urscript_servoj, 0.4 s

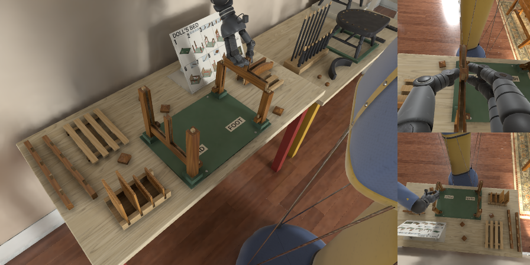R joints 96 54 -128 99 -76 37 60, 525 -404 1037, -62 28 -73, 40 92 2, 12, tips 0 -18 176, 15 17 177, -15 16 177. Torso joints 940. Base. Camera 317 528 1694, 26 -59 -77, -91 -42 2
servoj([1.6746, 0.9441, -2.2319, 1.7224, -1.3230, 0.6505, 1.0420])
rq_move(235)
set_thumb([0.000, -0.018, 0.176])
set_index([0.015, 0.017, 0.177])
set_middle([-0.015, 0.016, 0.177])
set_torso([0.940])
set_base([0.000, 0.000, 0.0000])

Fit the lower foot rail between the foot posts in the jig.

servoj([1.6620, 0.9396, -2.2311, 1.7129, -1.3152, 0.6462, 1.0396])
rq_move(254)
set_thumb([0.000, 0.003, 0.167])
set_index([0.015, 0.000, 0.171])
set_middle([-0.015, -0.002, 0.170])
set_base([0.000, 0.000, 0.0001])
